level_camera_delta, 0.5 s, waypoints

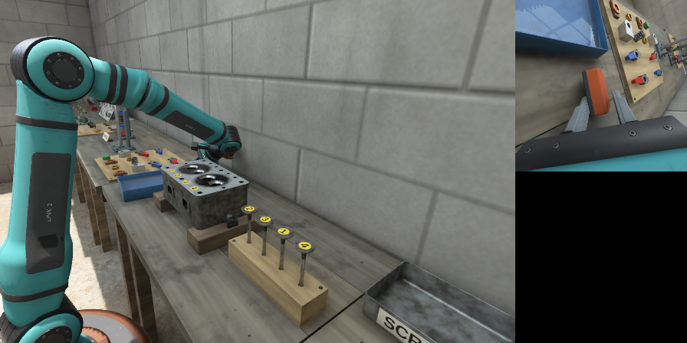R -251 392 1066, -68 65 34, -37 -70 61, 41. Camera 1233, 1 35 94, 100 -3 0

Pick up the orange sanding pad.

R513477488497505486535
